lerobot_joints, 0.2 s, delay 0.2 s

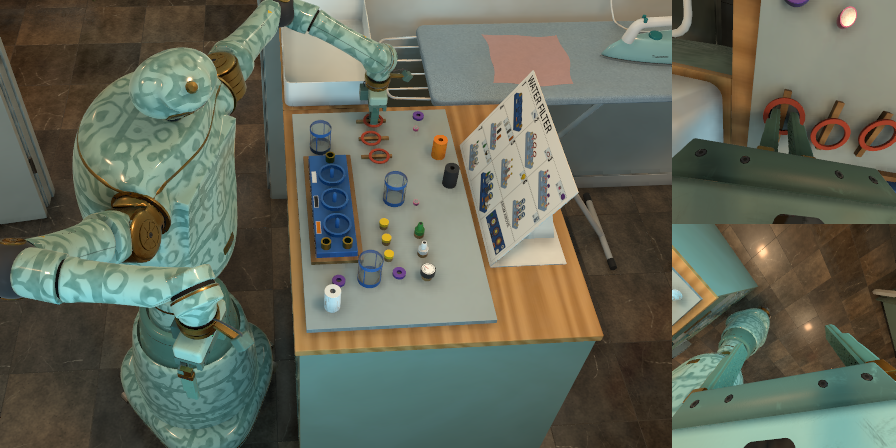R joints 27 129 -10 112 164 -109 46, 306 -456 1232, 1 0 -100, 0 -100 0, 110. L joints 109 89 -123 92 113 -83 47, 361 570 914, -1 1 -100, 34 -94 -1, 13. Torso joints 353. Base. Camera 673 -1069 2427, -15 62 -77, 96 27 3
{"right_j1.pos": 27.0, "right_j2.pos": 128.9, "right_j3.pos": -9.5, "right_j4.pos": 111.6, "right_j5.pos": 163.9, "right_j6.pos": -108.9, "right_j7.pos": 46.0, "right_grip.pos": 100, "left_j1.pos": 108.5, "left_j2.pos": 88.8, "left_j3.pos": -122.9, "left_j4.pos": 91.7, "left_j5.pos": 113.2, "left_j6.pos": -83.0, "left_j7.pos": 46.9, "left_grip.pos": 12, "t1.pos": 352.9, "forward.pos": 0.0, "left.pos": 0.0, "turn_left.pos": 0.0}

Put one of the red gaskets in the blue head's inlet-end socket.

{"right_j1.pos": 26.9, "right_j2.pos": 129.0, "right_j3.pos": -9.5, "right_j4.pos": 111.6, "right_j5.pos": 163.9, "right_j6.pos": -108.9, "right_j7.pos": 46.0, "right_grip.pos": 100, "left_j1.pos": 108.4, "left_j2.pos": 88.9, "left_j3.pos": -123.0, "left_j4.pos": 92.2, "left_j5.pos": 112.3, "left_j6.pos": -82.6, "left_j7.pos": 47.4, "left_grip.pos": 21, "t1.pos": 352.8, "forward.pos": 0.0, "left.pos": -0.1, "turn_left.pos": 0.0}
